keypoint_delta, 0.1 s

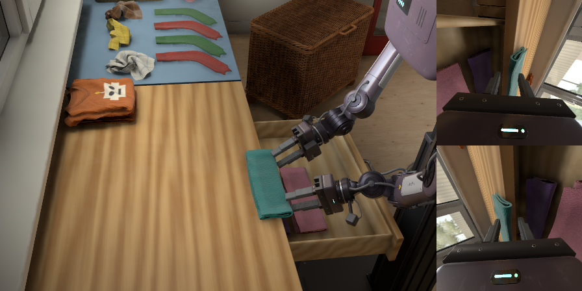R 200 944 1057, -85 42 -33, 42 90 6, 39. L 222 944 884, -91 42 9, -42 -91 -6, 39. Base. Camera 1717, 2 65 76, 100 -3 0

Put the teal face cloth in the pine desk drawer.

R489500498 L488500500500499498499499498 B500500500
